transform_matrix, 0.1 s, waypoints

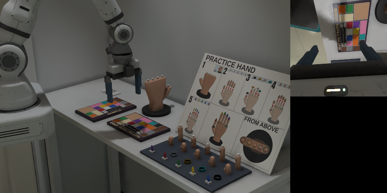R 430 -20 147, 0 0 -100, 95 30 0, 110. Base. Camera -34 -1532 737, 31 88 -35, 94 -35 -4
matrix: -0.301 0.954 -0.003 0.430 0.954 0.301 0.005 -0.020 0.005 -0.002 -1.000 0.147; gripper: 0.110
base: 0.000 0.000 0.000

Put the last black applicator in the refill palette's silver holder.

done
